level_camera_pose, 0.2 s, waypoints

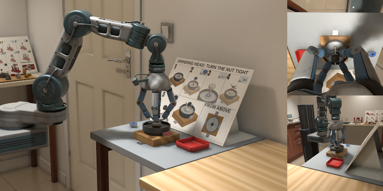R 47 423 1530, 0 100 0, 13 0 99, 41, tips 0 -30 158, 30 0 157, 0 31 158, -30 0 157. Base. Camera 523, 0 22 97, 100 0 0
R512606633500600500513500599041t500500500i500500500m500500500r500500500 B500500500

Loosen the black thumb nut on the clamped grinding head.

R512606633500600500512500599024t500511500i491500500m500491500r507500500 B501500500
